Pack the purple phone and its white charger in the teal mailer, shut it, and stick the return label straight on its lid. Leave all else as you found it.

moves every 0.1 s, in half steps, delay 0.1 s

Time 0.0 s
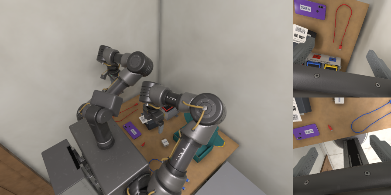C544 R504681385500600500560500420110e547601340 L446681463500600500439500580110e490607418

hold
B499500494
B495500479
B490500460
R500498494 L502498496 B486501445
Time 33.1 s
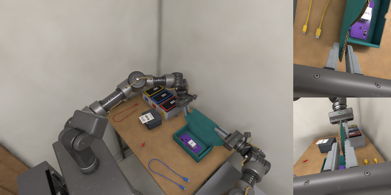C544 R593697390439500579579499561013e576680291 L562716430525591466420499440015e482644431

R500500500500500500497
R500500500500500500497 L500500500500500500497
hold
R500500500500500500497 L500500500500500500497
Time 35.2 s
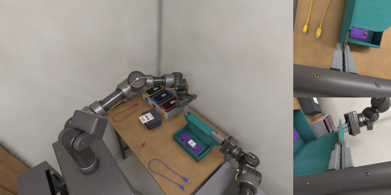C544 R587704385439499579501400499002e578686279 L562716430525591466420500440002e482644432

R504524502549500432500
R505522503545500438500
R504514502529500460500
R501506502510500487500
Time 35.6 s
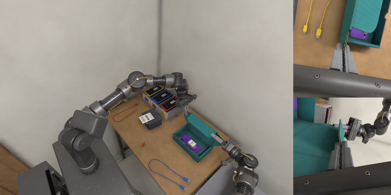C544 R588708386439500579459415468002e577688282 L562716430525591466420500440002e482644431

R497496497483500520500
R495488497462500548500
R495482497448500568500
R497480497443500575500
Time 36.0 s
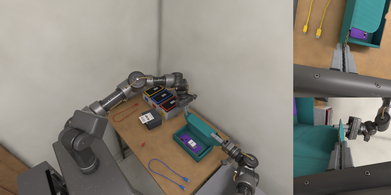C544 R587706386440500580474405481002e577687281 L562716430525591466420500440002e482644431

R499478498443500575500
R501480502448500571500
R501484502460500555500
R501490502472500537520
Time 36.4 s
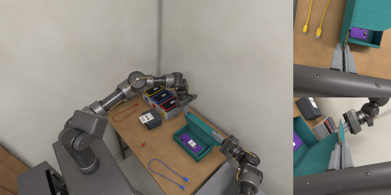C544 R587702386439500580523404517002e578685279 L562716430525591466420499440002e482644431

R500496500486500520500
hold
hold
hold
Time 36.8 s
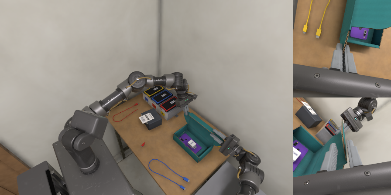C544 R588701386439500580535410526022e578685279 L562716430525591466420499440002e482644431

R500498500
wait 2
R505500490
R513498481500500497500
R522496468505504490500
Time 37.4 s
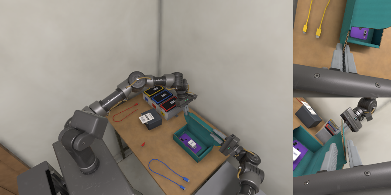C544 R588701385439500580535410526022e578685279 L562716430525591466420499440002e482644431

R529492460513508478500
R530492461522510458500
R527490467528510437503
R523494478527504421500
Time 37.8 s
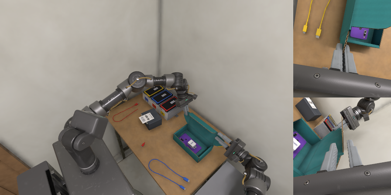C544 R593700379443502582522404517022e579683272 L562716430525591466420499440002e482644431

R520496486521494414500
R516500494514484412500
R516502497508476414500
R516504497504468418500
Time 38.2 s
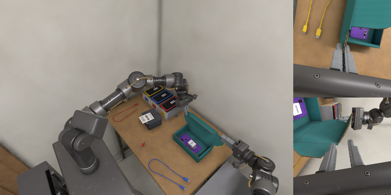C544 R597699375447520582466406501025e581670270 L562716430525591466420499440002e482644431

R517502496501464421500
R516504497498460423500
R515506495495456426500
R513508497491454428500
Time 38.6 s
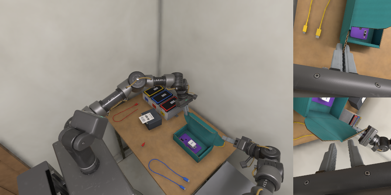C544 R601700374447548570424437486025e579654280 L562716430525591466420499440002e482644431

R512508498490456435500
R511510501489456441500
R511512501487456445500
R508516503487458448500
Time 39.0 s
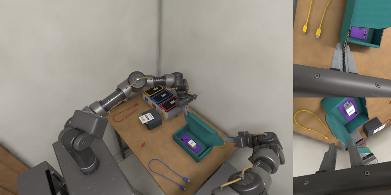C544 R603702374456574552411474462025e574642293 L562716430525591466420499440002e482644431

R504520505488462455500
R497530508490470467500
R493540514492480478496
R487548516495490488500
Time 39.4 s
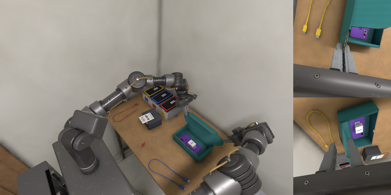C544 R604706375470588536420497440025e568636304 L562716430525591466420499440002e482644431

R487548516e498530523
R489538512499500498496
R492524509
R495510504500500500496
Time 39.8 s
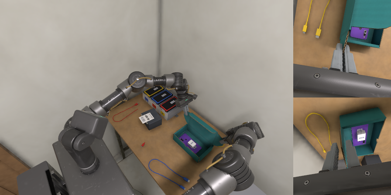C544 R602715378473591533423500437017e567640308 L562716430525591466420499440002e482644431

hold
R499500498500500500496
hold
R500500500500500500497
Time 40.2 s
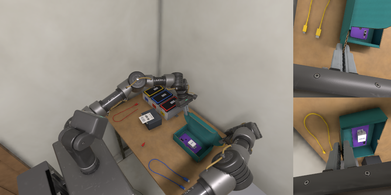C544 R602716379473591533423500437008e567641309 L562716430525591466420499440002e482644431

hold
R500498500500500500497
hold
hold
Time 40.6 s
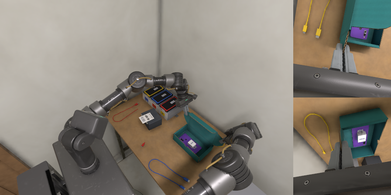C544 R602716379473591532423499437002e567641309 L562716430525591466420499440002e482644431

R500500500500500500505
R499500498500502500500 L499500498500498500500
R496498498500510500500 L497500497500490500500
R493500498500520500500e510492475 L496500495500480500500
R489500496500536500500 L492502491500464500500
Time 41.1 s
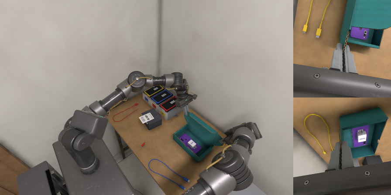C544 R602716379474591533421499439002e567641308 L562716430526591467422499438002e482644432

R485500495500550500500e526496435 L490502488500450500500
R482500494501562502500 L490500485500440500500
R480498496501566502500 L491500484500434500500
R480498498501568502500 L494500481499434498500
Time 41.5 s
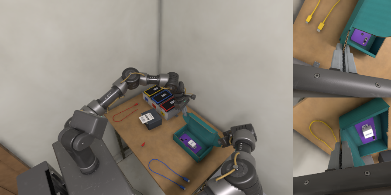C544 R599716377486591539406500466002e572639297 L560716429535591477444500417002e474644441

R479498500501568502500 L496502480497434500500
R479500503501568502500 L496500480498434501500
R480500504501568502500 L497500479498434501500
R481500506501568502500 L500502479500434500500
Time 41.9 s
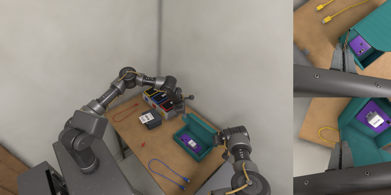C544 R596716377505591541401500512002e574639290 L559716425542591494487500401002e471645443

R481500508500568500500 L502502480500432500500
R482500510500566500500 L504502480500432500500
R483500511502566499500e477488554 L504502480500436500500e548482443
R484500509503562497500 L504502480500440497500e543468440
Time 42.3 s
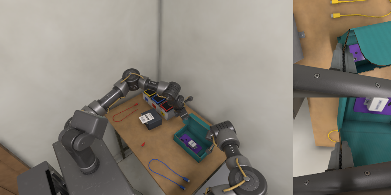C544 R592716378523591535417500555002e572639295 L559716421540590514532500405002e477645437

R482502507508552494500 L501506483505448493500e536466443
R482508500514534485500 L493510482511464485500e521478463
R479514491519518476500 L486514483519482476500e507486484
R479516484522506471500 L479518484522496471500e504488489
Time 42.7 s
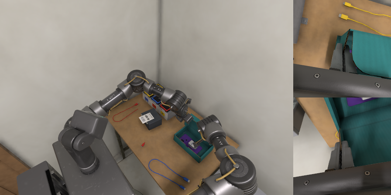C544 R589717380539587529441500581002e569637302 L560716418538587530563500422002e484639427

R477520483524500466500 L477522485525502468500e508494485
R479522484524496464500 L476526487527502467500
R481524484524496464500 L478528487527502467500e533514459
R484526485523498465500 L480530488528502468500e545512435
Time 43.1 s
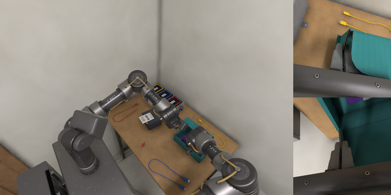C544 R584720376558570542443499582002e571641301 L556720415556570544563499423002e486638424

R485524486521498469500e486530549 L484528490525504471500e550514417
R489520491516498476500e482524550 L486524493520502477500e544518423
R493512495510498484514 L492516497512502487500e532516439
R496506498503500492500 L494510500508500494500
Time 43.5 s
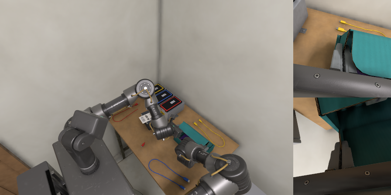C544 R581725374570549553440499580002e569647309 L552724412569549553561499421002e495641411

hold
hold
hold
hold
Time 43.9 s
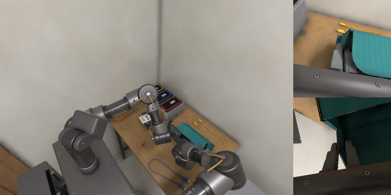C544 R581725373571545553440499580016e567649312 L552725412571544554561500420002e497643406

R490494495e487484516
R481488487e475464529
R474480472e457446548
R475476458500500503500e448436544
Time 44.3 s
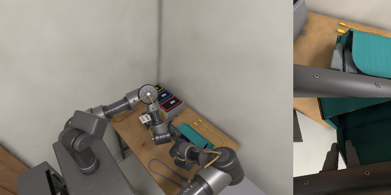C544 R579724372571546554440499580016e565646314 L552725412571545554561500420002e497643406

R487470445502508512500e462418511
R499466438502516524503e484406463
R504458449507530542500e507402415 L500502500
R498450473508540556507
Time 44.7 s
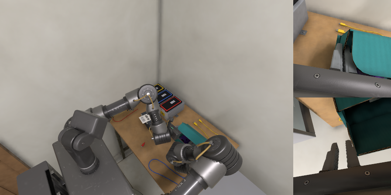C544 R577718361570552549446492584016e558631317 L552725412571545554561500420002e497643406

R492450509512550563500
R490452538512556563505
R488462560511562562500
R484470571509564560503
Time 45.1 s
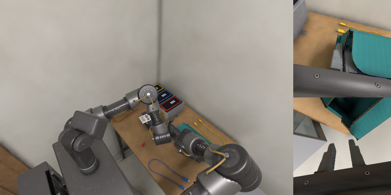C544 R576708363557575532486470594028e559617301 L552725412571545555561500421002e497643406

R480482578510566558500
R477488580510566555500
R471494580507566552500
R470498578505564549500e468532577
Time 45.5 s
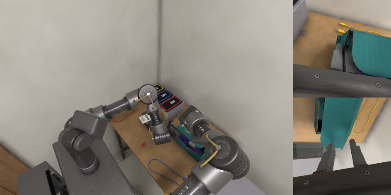C544 R572705378535592517541469586031e556618309 L552725412571545554561500421002e497643406

R471506567503556540500
R476512555502546533500
R483526536501530523500
R492532518502516512500
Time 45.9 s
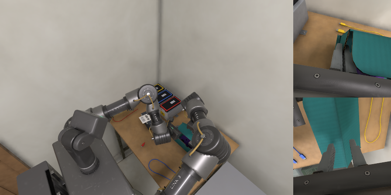C544 R566706391514599509575484564031e550625323 L552725412571545554561500421002e497642406

R498532504
R500524500 L500502500497500500514
R500512500500500500500
hold
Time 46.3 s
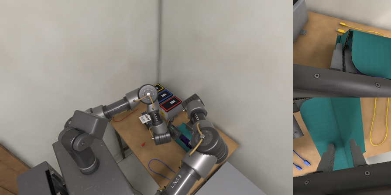C544 R565711392511599509578486561031e551630326 L552725412571545554561500421009e497642406

hold
hold
hold
L493494495e503490485
L482488489e505480472
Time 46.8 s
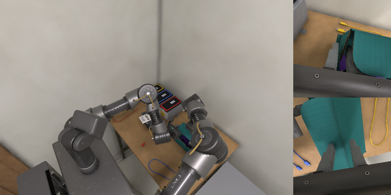C544 R565711392511599509578486561031e551631326 L552725412571545554561499421016e497643406

L467482483e506474461
L457478487e504464455
R500508500 L453478506497498503500e491458484
R496510498 L457480526492498506500e473456531
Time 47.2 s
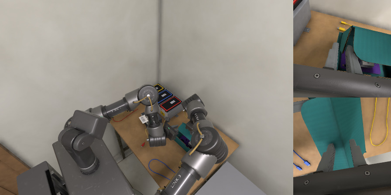C544 R565712392511599509578486561031e551631326 L545722409571545554560499420016e498638399

R492516494 L473484542483498514500
R489520493 L493482548476500518507
R488524492 L520476548467500523500
R487526490 L540472544461502525516
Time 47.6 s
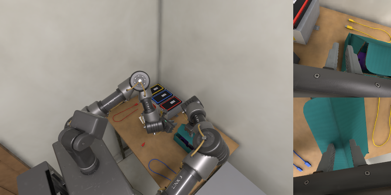C544 R564714391511599509578486561031e552632325 L541718417566558548562495422016e488629414

R487526490 L561474540457506526500
R489524491 L571480534454510526507
R492520494 L580494526455512525500e477526538
R496516495 L581508515457514524500e512534508
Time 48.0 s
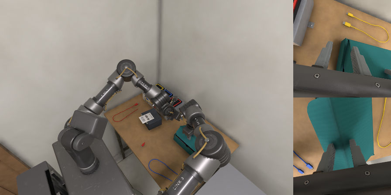C544 R561719389511599509578486561031e554634324 L552714425554580526561484423039e471628436

L578526502463514521500
L576544493466514519500
R502502499 L571560484470514518500
L567570480475512514500
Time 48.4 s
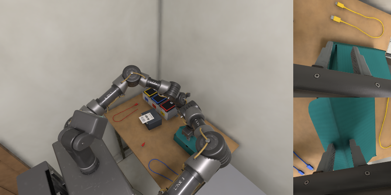C544 R560720389511599509578486561031e555635323 L567720425543590500557473423039e477636435

L560572475481512511500
L553570476485510510500
L538554480490506506500
L525536486494504502500
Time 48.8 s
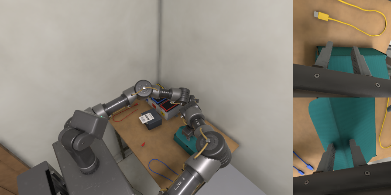C544 R560720389511599509578486561031e555635323 L579733421534593485554467422039e491652423

L512516495
hold
hold
hold
L502504496
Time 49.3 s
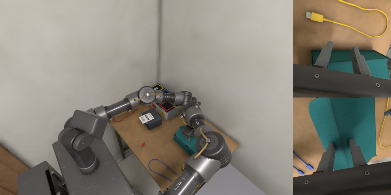C544 R561720389511599509578486561031e555635323 L581737420534592483553466422039e495658417

L505510490
L507516481
R500502500500500500510 L509520474
R499504498 L509524471500498500500
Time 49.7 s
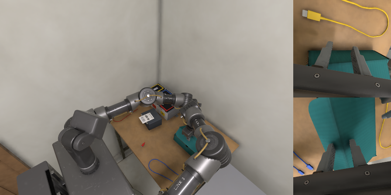C544 R561720389511599509578486561031e555635323 L582739417534592483553466422039e495659416

R496506495500500500515 L509524471
R495506494 L505522475
R495506494502498499503 L502518480
R498508494505498493500 L498512488
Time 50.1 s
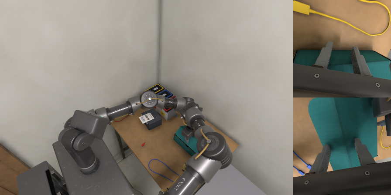C544 R560721388511599509578486561054e555635323 L583743412534592483553466423039e497662413

R499512496508500488500 L498506494
R503516500514500480500
R505518503519500476497
R509518508519500476500
